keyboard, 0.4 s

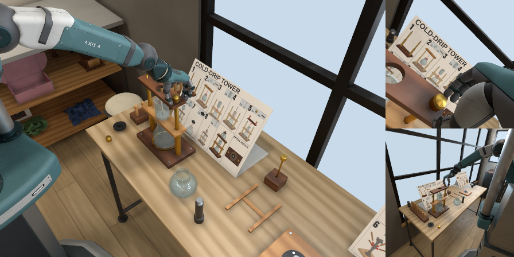R -50 681 843, 0 100 0, 82 0 58, 39, tips 15 19 125, 21 73 125, 4 74 125. Base. Camera 993, 0 70 72, 100 0 0

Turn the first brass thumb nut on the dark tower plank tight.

> a20 w6 q2 x1 index 0 1 1
